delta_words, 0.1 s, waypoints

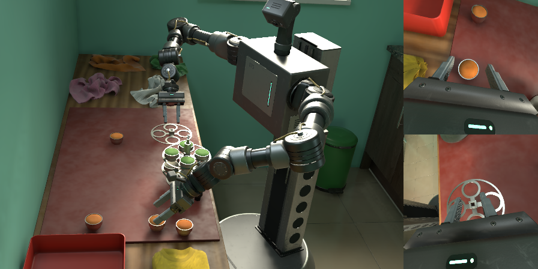R -50 1008 1843, 10 71 -70, -99 0 -14, 42. L -62 1007 1236, -70 71 -5, -7 0 100, 73. Base. Camera 1083, 4 50 86, 100 -8 0

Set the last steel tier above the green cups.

R down 8 cw 1 L up 1 cw 1 B500500500
